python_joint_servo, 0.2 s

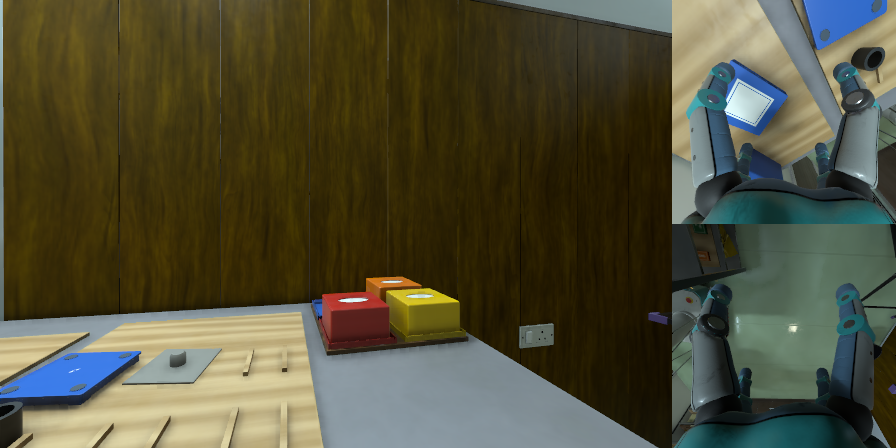R joints 91 83 -109 53 -61 78 -76, 471 -652 124, 0 0 -100, -53 -85 0, 126, tips 0 -72 123, 73 0 123, 0 73 123, -73 0 123. L joints 62 87 -59 73 -72 88 -67, 465 546 125, 0 -19 -98, 38 -91 17, 126, tips 0 70 123, 70 0 123, 0 -70 123, -70 0 123. Torso joints 382. Base. Head 0 0. Camera 168 0 246, 100 0 0, 0 -100 0
right.servo_j([1.587, 1.447, -1.905, 0.921, -1.060, 1.363, -1.329])
right.gripper.move(0.126)
right.move_thumb(0.000, -0.072, 0.123)
right.move_index(0.073, 0.000, 0.123)
right.move_middle(0.000, 0.073, 0.123)
right.move_ring(-0.073, 0.000, 0.123)
left.servo_j([1.089, 1.512, -1.036, 1.276, -1.263, 1.535, -1.162])
left.gripper.move(0.126)
left.move_thumb(0.000, 0.070, 0.123)
left.move_index(0.070, 0.000, 0.123)
left.move_middle(0.000, -0.070, 0.123)
left.move_ring(-0.070, 0.000, 0.123)
torso.move(0.382)
base.move(0.000, 0.000, 0.000)
head.move(0.001, 0.002)

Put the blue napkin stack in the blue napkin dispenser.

right.servo_j([1.590, 1.448, -1.906, 0.921, -1.060, 1.365, -1.329])
right.move_index(0.073, 0.000, 0.124)
right.move_middle(0.000, 0.072, 0.123)
right.move_ring(-0.072, 0.000, 0.123)
left.servo_j([1.071, 1.497, -1.101, 1.230, -1.370, 1.461, -1.170])
left.move_thumb(0.000, 0.070, 0.124)
torso.move(0.381)
